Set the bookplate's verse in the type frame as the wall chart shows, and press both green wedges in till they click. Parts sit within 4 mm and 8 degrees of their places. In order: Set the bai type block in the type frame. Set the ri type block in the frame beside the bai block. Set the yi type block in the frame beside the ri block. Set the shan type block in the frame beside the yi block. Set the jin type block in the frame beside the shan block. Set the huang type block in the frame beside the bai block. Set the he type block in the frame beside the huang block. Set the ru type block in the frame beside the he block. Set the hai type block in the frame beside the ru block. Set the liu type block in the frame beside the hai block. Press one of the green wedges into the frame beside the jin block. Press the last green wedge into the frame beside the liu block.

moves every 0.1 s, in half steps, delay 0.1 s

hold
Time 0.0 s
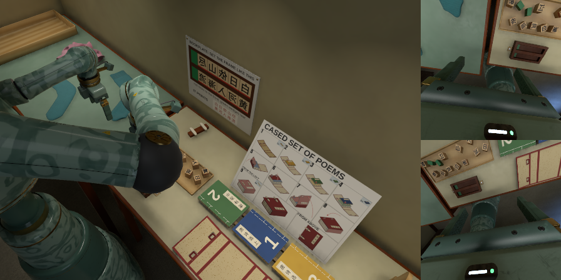C550 R461668381501600501567500426110e480590315 L401689445500600500567500426110e342638403

Le494500509
Le484502523
Le481502530
L498498500
hold
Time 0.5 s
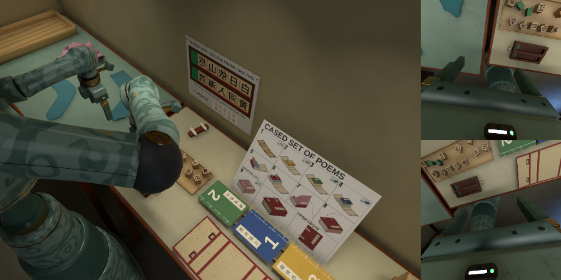C550 R461668381500600501567500426110e480590315 L401689445500600500567500426110e340639407

hold
hold
hold
hold
B500498500
B500492501
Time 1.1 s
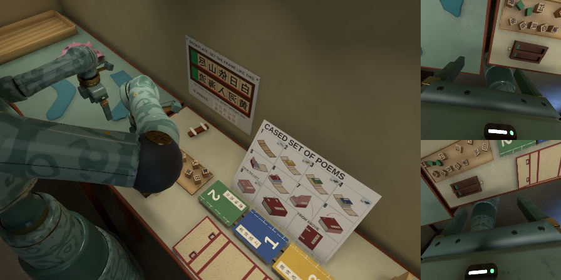C550 R461668381501600501567500426110e480590315 L401689445500600500567500426110e340639407

B500484501
B500476502
R503500495 B500470502
B500464503
B500459503
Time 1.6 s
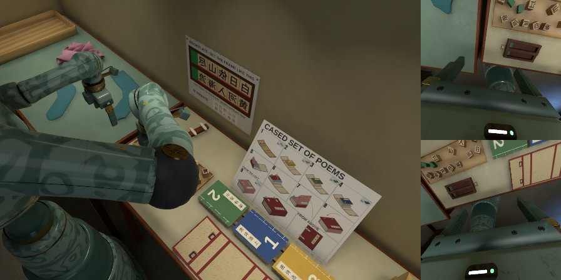C550 R470668372501600501568500426110e489590306 L410689435500600500568500426110e348639397

B500454504
B500452504
B500450504
B499450503
B499450504
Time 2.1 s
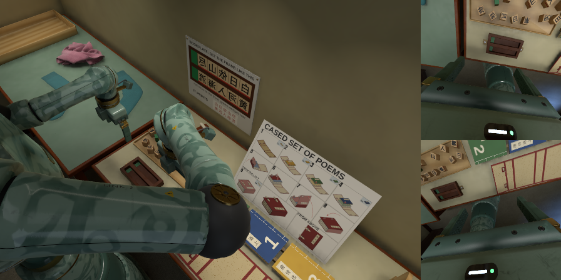C550 R487668354500600501569500427110e507590288 L426689416500600500569500427110e365639377

B500452504
B500455503
B500460503
B500465503
B500471502
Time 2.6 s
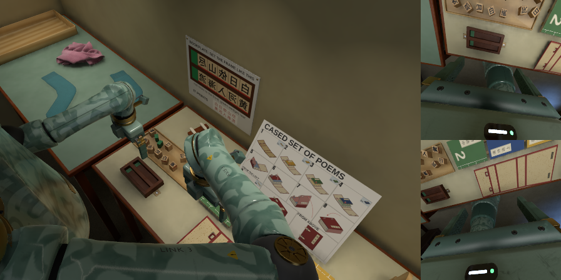C550 R502668338500600501570501428110e523590273 L441689400500600500570500428110e380639360

B500478501
B500485501
B500492501
hold
hold
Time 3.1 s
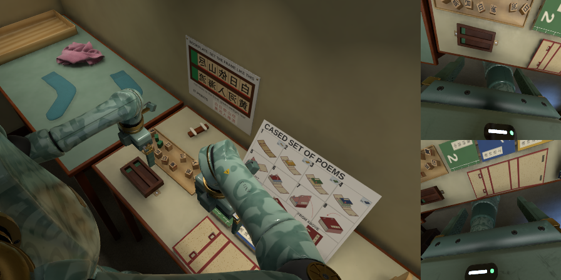C550 R507668334500600501570500428110e528590268 L445689395500600500570500429110e385639355

L498500501
hold
hold
R502488499
R503474497
